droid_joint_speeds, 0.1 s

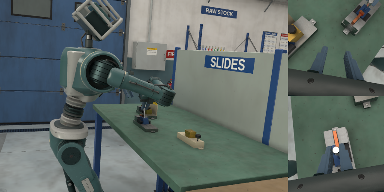R joints 71 7 -80 88 -102 63 -13, 420 163 116, 0 57 -82, 100 1 0, 15. L joints 31 98 -43 111 -57 54 -57, 394 375 153, 29 -50 -81, -86 -50 0, 36. Torso joints 439. Base. Camera -231 -1392 451, 38 91 -15, 93 -37 7

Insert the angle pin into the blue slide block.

[-0.13, 0.07, -0.07, 0.01, -0.08, -0.11, -0.07, 1.00, 0.00, 0.00, 0.00, 0.00, 0.00, 0.00, 0.00, 0.67, 0.000, 0.000, 0.000, 0.00]
